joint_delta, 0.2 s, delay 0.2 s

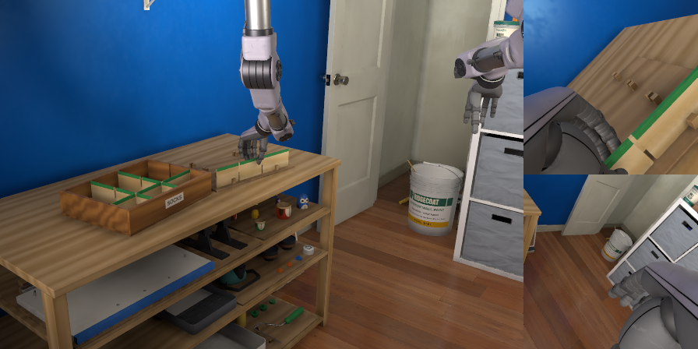R joints -55 30 133 -1 -41 31, 220 -340 1048, 0 0 -100, 100 0 0, 96, tips 15 -12 123, 26 105 124, 5 106 125, -16 106 122, -40 102 103. L joints -3 -3 56 -59 -38 90, 405 311 829, 5 6 -100, -67 -74 -7, 17, tips 15 -30 124, 22 -63 125, 5 -61 126, -12 -62 122, -31 -62 110. Torso joints 786. Base. Camera -1251 -138 1377, 91 24 -33, 26 -97 2

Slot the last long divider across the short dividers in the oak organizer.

L505502479483509523483t500491501i499510501m500509500r501509500l501509500 B500500500
